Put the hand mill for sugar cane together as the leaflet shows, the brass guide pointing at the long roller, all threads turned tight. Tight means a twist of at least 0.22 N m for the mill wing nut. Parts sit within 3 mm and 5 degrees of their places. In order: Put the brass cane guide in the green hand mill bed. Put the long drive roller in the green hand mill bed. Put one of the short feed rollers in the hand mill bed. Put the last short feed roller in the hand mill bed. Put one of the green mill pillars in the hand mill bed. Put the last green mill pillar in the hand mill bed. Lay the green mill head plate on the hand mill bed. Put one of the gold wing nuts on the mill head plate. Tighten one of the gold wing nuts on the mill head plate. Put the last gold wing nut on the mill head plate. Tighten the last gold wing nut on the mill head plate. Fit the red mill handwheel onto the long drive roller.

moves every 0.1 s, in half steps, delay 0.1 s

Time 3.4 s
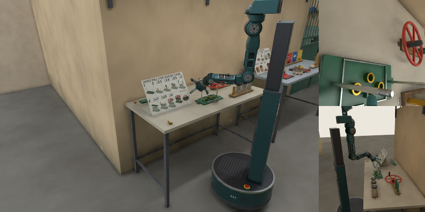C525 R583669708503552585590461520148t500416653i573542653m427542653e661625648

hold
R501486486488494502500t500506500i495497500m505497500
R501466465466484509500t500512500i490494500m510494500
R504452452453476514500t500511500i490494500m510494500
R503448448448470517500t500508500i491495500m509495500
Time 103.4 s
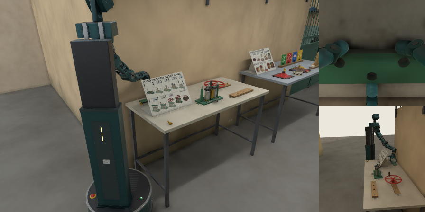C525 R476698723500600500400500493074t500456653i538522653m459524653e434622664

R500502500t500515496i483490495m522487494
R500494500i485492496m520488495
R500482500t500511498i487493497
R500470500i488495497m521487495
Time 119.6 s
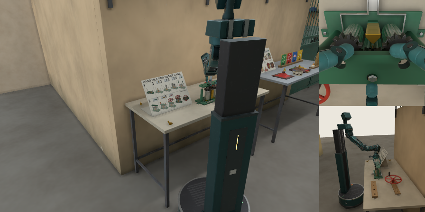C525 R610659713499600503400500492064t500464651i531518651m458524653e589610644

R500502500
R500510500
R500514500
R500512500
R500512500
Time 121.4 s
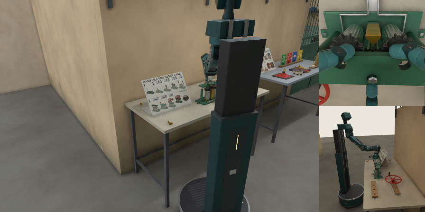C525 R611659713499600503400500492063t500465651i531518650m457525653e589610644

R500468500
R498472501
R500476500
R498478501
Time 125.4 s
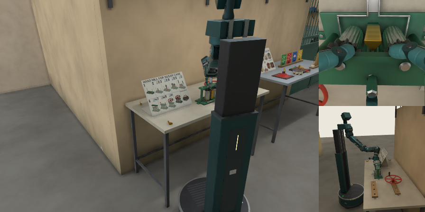C525 R611665712499600505400499492063t500465651i530518650m457525653e589612642

Rt500507498i491495498
R500500500t500502499i496498499m517490496
R500498500t500492501i506503501m507496499
Rt500486501i512507502m501500500
Rt500486501i513508502m499500500
Rt500491501i511506501
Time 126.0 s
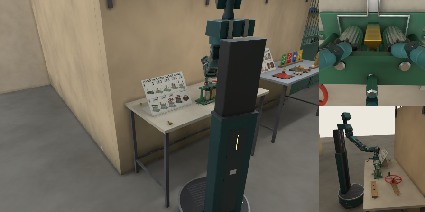C525 R611665712499600505400499492072t500457652i535520652m457525653e589612642

Rt500497500i504502500
R499496498t500504500i496498500
R499478498t500511500i490494500
R500458500t500512500i490494500
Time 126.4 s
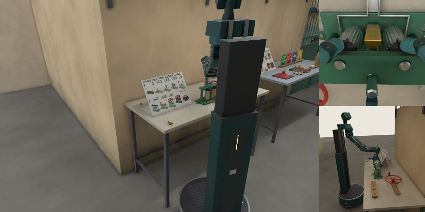C525 R611665712499600505400499492084t500450652i544525653m456526653e589612642

R500450500t500512500i489494500
R493452495502498499500t500505500i496498500m501499500
R463460482510488497500t500504499i494497498m509495499
R433472468519480497500t500503500i498499500m502499500
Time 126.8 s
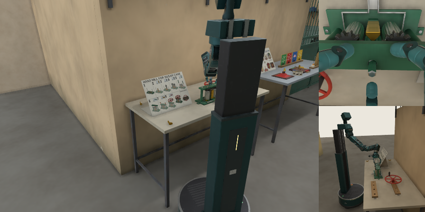C525 R610655712499600506400500492066t500464653i532518653m456525653e589612643

R413488458530474493500t500505500i496498500m505497500
R410500451539470492500m507496500
R406508444546468493500t500502500i497498500m510494500
R402512437553466492500m510494500
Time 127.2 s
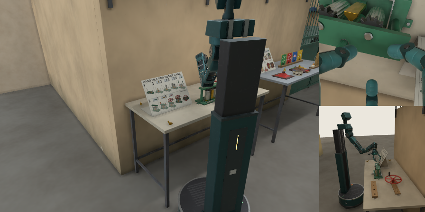C525 R594652704501596527404508475055t500469652i528516652m463522653e581629627

R398516430555464493500t500504499i495497499m504498499
R398518426557462496500t500510497i488493496m509495497
R401522419558462498500t500499500i500500501m501500500
R405526418556464499500i505503501m501499501
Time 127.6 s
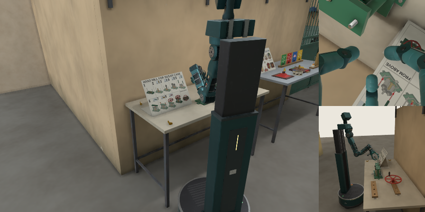C525 R572654691494578562414527458039t500474651i522513651m472516651e578646593

R407528414546462500500t500494502i507504502
R407530409526460497500
R411532407508460493500
R415534407495460491500
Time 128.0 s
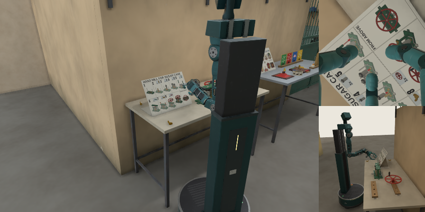C525 R552658672476556579427544447045t500469652i526515652m473515652e590649565

R421536406481460485500
R428536405464462476500
R433536407455462468500
R435538406453460464500
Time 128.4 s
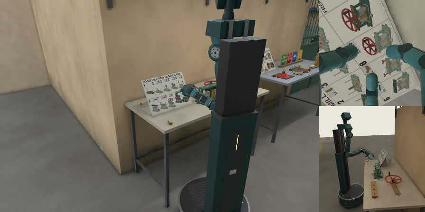C525 R536666652464569563450542425045t500469653i527515652m473515652e598647562

R438542407454460461500
R441542405456460460500
R445544400458460457500
R449546398462460455500
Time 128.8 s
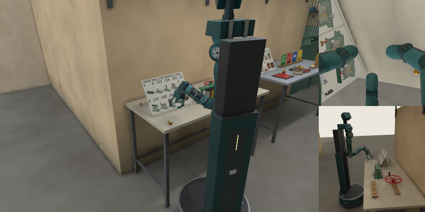C525 R523675631474593528483524404045t500469653i527515652m473515652e590649569

R454544404469464460500
R461540412478472473500
R473530435487482484500
R487514468
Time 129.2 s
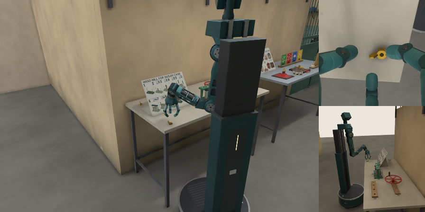C525 R514684610498600503512504401045t500469653i527515652m473515652e578649574

hold
hold
hold
hold
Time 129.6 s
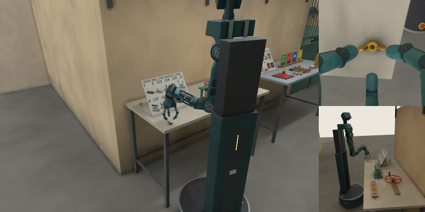C525 R513686606500600501516501401045t500469653i527515652m473515652e577649574

hold
R500502500
R501502502
hold
hold
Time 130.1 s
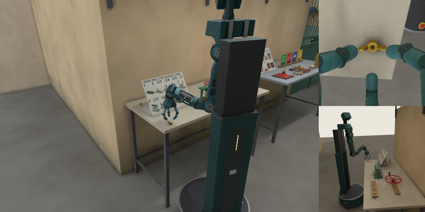C525 R513686606500600501516501401045t500469653i527515652m473515652e577649574

hold
R502518499500496500500
R502536499498492501500
R502542499
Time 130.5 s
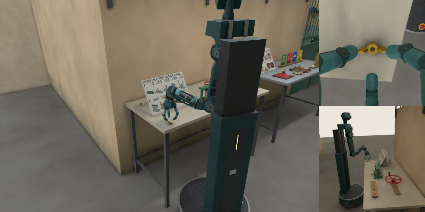C525 R513689606500600500518500402045t500469653i527515652m473515652e577649574

R500538500500498500500
R500534500
R500528500
R502516499
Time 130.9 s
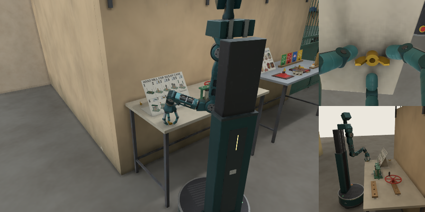C525 R513697606500600500519500402045t500469653i527515652m473515652e580649573

hold
hold
hold
Rt500506500i496498500m504498500
Rt500511500i491495500m509495500
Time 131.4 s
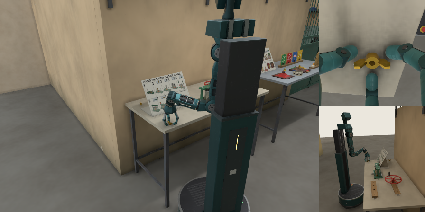C525 R513698606500600500519500402045t500469653i526515652m473515652e580649573

Rt500512500i490494500m510494500
Rt500512500i490494500m510494500
Rt500505500i496498500m504498500
Rt500504500i496498500m504498500
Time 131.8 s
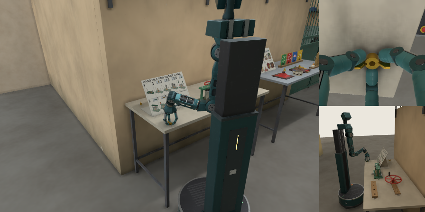C525 R513698606500600501519501402019t500483653i516509652m484509652e580649573

Rt500504498i496497498m505497498
Rt500511495i487492493m514492493
Rt500517490i479488486m522488486
Rt500518490i478487485m523487484
R500498500t500516491m522487485
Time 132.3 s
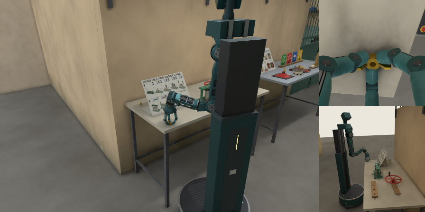C525 R513698606500600500519500402014t500487651i514508651m486508652e580649573

R500488500
R498480501
R500474500
R500480500
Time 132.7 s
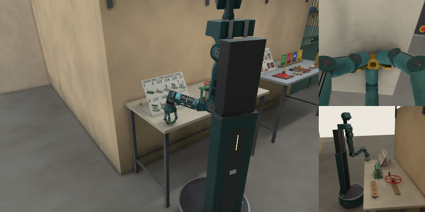C525 R513696606500600500519500402013t500487651i513508651m486508651e580649573

R500490500
hold
hold
R519480526500504500500
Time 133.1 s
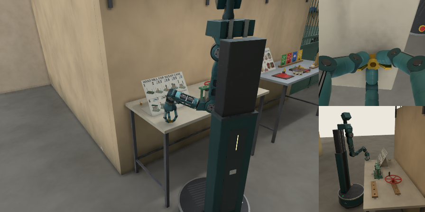C525 R513693606500600500519500402013t500487651i513508651m486508651e579649573

R539462551500510500500
R554450569500514500500
R559448575500516500500
R561448578500516500500
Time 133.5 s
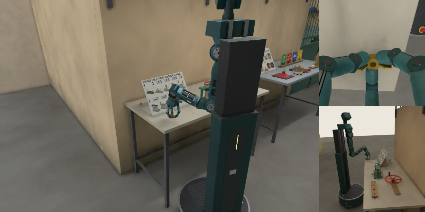C525 R520686615500600500513500401013t500487651i513508651m486508651e581649574

R562448580499516498500
R562450580501518497500
R563454582502518499500
R563456582502518499500
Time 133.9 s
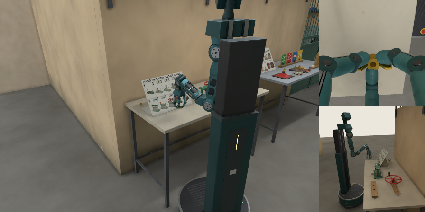C525 R533675632500600499500499400013t500487651i513508651m486508651e578649578

R564458584499518498500
R564460584499518498500
R565462585501518497500
R567466584502516499500
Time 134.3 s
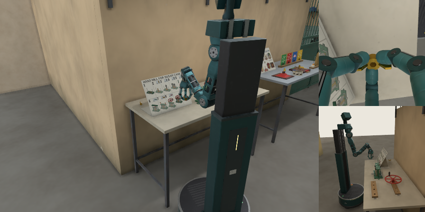C525 R547666650499600498487498401013t500487651i513508651m486508651e574647589

R567468584502516499500
R568470586501518497500
R566474587499518498500t500515492i478489486m522488486
R566478587500518500500i478489486m522488486
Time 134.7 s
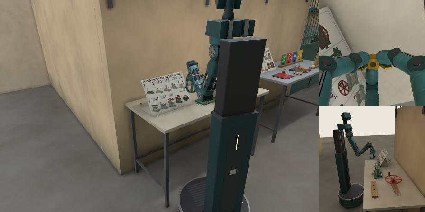C525 R562659669500600498474498403013t500487651i513508651m486508651e574642604

R569480588502518499500i478489486m522488486
R569482588502516499500i478489486m522488486
R568486586502516499500i477489486m523488486
R562490580502514499500i477489486m523488486
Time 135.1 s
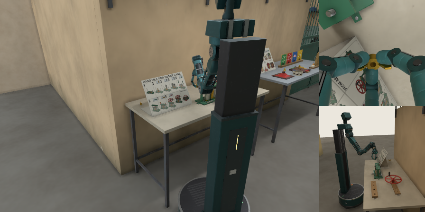C525 R576655688500600498462498408013t500487651i513508651m486508651e578634620

R551492568502512499500i477489486m523488486
R528496539i477489486m523488486
R508498511i477489485m523488485
Ri477489485m523488485
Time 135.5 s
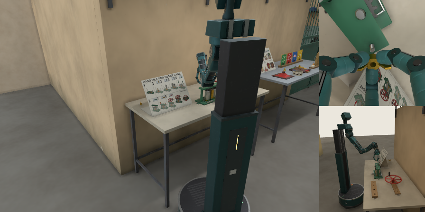C525 R587653702499600497454497411013t500487651i513508651m486508651e582627630

Ri477489485m523488485
Ri477489485m523489485
Ri477489485m523489485
R501508502500506500500i477489485m523489485
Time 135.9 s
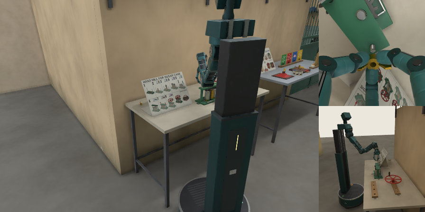C525 R587653702500600498454498411013t500487651i513508651m486508651e582627630

R504520500500514500500i477489485m523489485
R505526497501516502500i477489485m523489485
R501522497i477489485m523489485
R500516500i477489485m523489485
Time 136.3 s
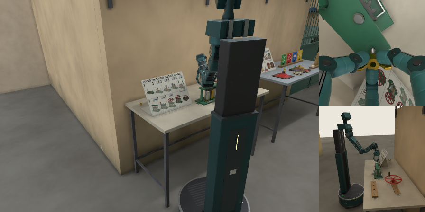C525 R588656702499600498448498415013t500487651i513508651m486508651e582628629

R500516500i477489485m523489485
R500516500i477489485m523489485
R500518500i477489485m523489485
R500514500i477489485m523489485
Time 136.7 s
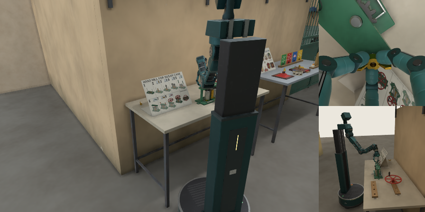C525 R588660702499600499447498415013t500487651i513508651m486508651e582629627

Ri477489485m523489485
Ri477490485m523489485
Ri477490485m523489485
Ri477490485m523489485
Rt500507497i488494494m512494494
R500502500t500499500i499500500m501500500
Ri501500500m499500500
R497502499t500499500i501501500m499500500
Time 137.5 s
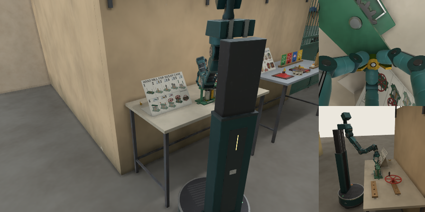C525 R588661702499600499447499415015t500486651i514508651m486508652e582629627

Rt500498500i501501500m499501500
R496500500t500497500i502501500m498501500
R494498501502500499500t500489500i508505500m492505500
R493494504t500481500i515509500m487507500
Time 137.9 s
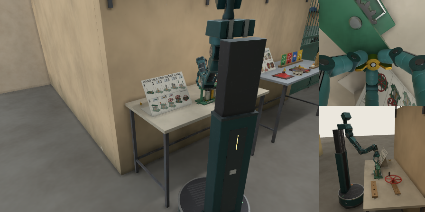C525 R588661702499600499447498415019t500484651i516509652m484509652e582629627

R494494506t500482501i520511500m487508501
R497496506t500490501i517510500
R498496505501500497500i505503500
R498496505i497498501m498501500
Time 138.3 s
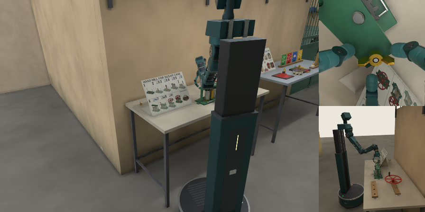C525 R586661703499600500447499415057t500464652i535520652m470517653e581629628

R498496505
R497498506
R488500507
R475500504
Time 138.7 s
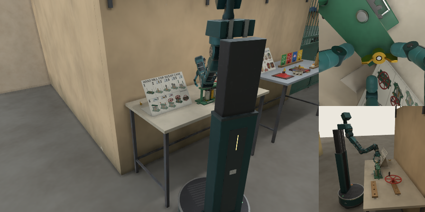C525 R586660704500600500447500415057t500464653i532519653m469518653e581628628

R465500508
R465500515i497499499
R472500524
R486500533i496498499
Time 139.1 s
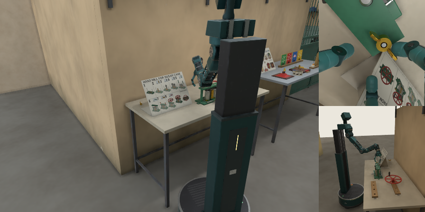C525 R580660706501600500447500415058t500464653i534520653m469518653e578626630

R500500534i495497499
R514500534i494496499
R528500526
R535500515i495497499
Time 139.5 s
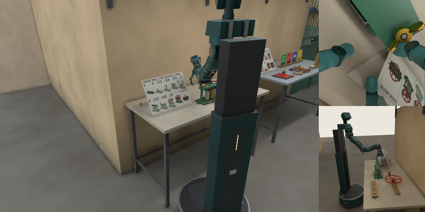C525 R579660713501600500447500415057t500464653i533519653m469518653e577621635

R537500500i496498499
R536502487
R530504477
R521504468i503502501
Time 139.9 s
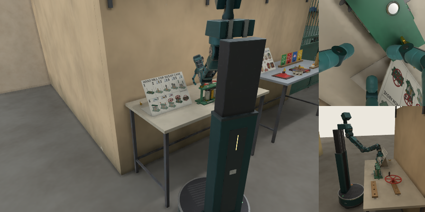C525 R585660713500600500447500415052t500464653i526515651m469518653e580621635

R507506462i506504502
R492506464i508505502
R477506470i510506503
R460508476i511507503
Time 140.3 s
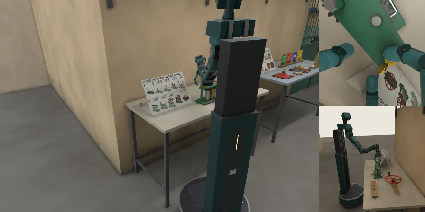C525 R588659708501600501447501415050t500464653i524514650m469518653e581626631

R456504494i507504502
R462502509i504502501
R474502523
R489502531i497498500
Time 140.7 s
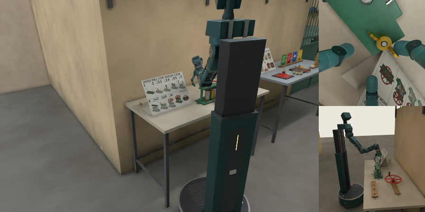C525 R580660706501600500447500415061t500464653i537522654m469518653e578626630

R502500533i495497499
R514500534i493496499
R528500526i492495498
R541502516i492495498
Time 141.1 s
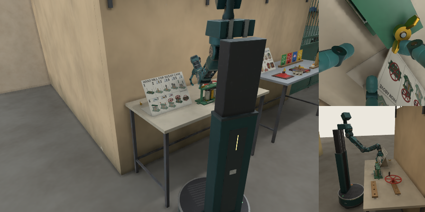C525 R578660712500600499447500415060t500464653i537521654m469518653e577621635

R545502503
R542500489
R532502476
R516506466
